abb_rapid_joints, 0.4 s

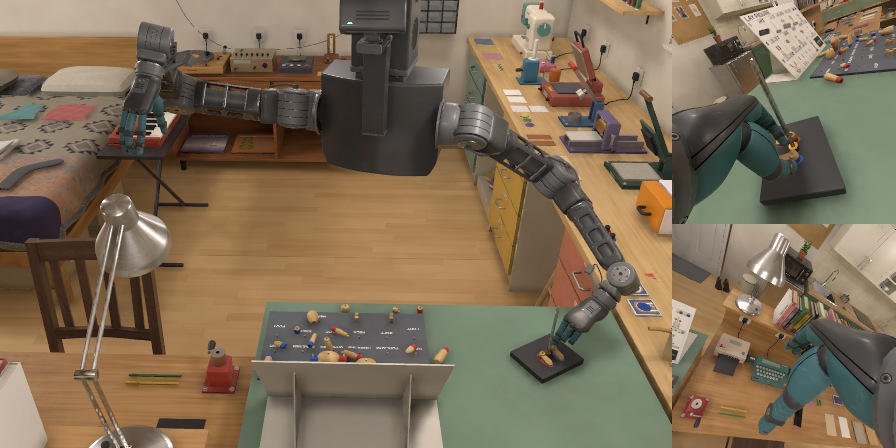R joints 107 79 -66 103 -93 95 -157, 478 -435 609, 0 0 -100, 100 0 0, 96, tips 15 -12 123, 21 106 124, 4 106 125, -13 107 122. L joints -43 44 34 82 111 -69 -79, 252 555 64, 1 -30 -95, -84 51 -17, 12, tips 15 -28 124, 15 -66 126, 6 -43 72, -10 -40 65. Torso joints 760. Base. Camera 1619 342 1186, -82 -24 -52, -28 96 0
T_ROB_R: MoveAbsJ [107.1,78.7,-66.5,103.0,-92.8,94.7,-156.5], vmax, fine, tool0;
T_ROB_R: g_MoveTo 96.0;
T_ROB_R: Set_thumb [15.0,-12.1,123.1];
T_ROB_R: Set_index [21.1,105.7,124.2];
T_ROB_R: Set_middle [4.0,106.3,125.3];
T_ROB_R: Set_ring [-12.5,106.7,121.6];
T_ROB_L: MoveAbsJ [-42.8,44.1,34.3,82.3,111.2,-68.7,-78.8], vmax, fine, tool0;
T_ROB_L: g_MoveTo 12.2;
T_ROB_L: Set_thumb [15.2,-27.7,124.3];
T_ROB_L: Set_index [15.4,-66.4,125.9];
T_ROB_L: Set_middle [6.4,-43.4,72.2];
T_ROB_L: Set_ring [-10.0,-40.1,64.8];
Set_torso [759.9];
Set_base [0.0,0.0,0.0];

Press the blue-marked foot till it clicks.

T_ROB_R: Set_thumb [14.9,-12.0,123.1];
T_ROB_L: MoveAbsJ [-44.6,39.0,37.6,83.7,112.9,-67.1,-79.6], vmax, fine, tool0;
T_ROB_L: g_MoveTo 12.4;
T_ROB_L: Set_thumb [15.3,-27.4,124.3];
T_ROB_L: Set_index [15.3,-66.4,125.8];
T_ROB_L: Set_middle [6.0,-43.4,74.0];
T_ROB_L: Set_ring [-10.0,-40.1,65.0];
Set_base [-0.1,-0.1,0.0];
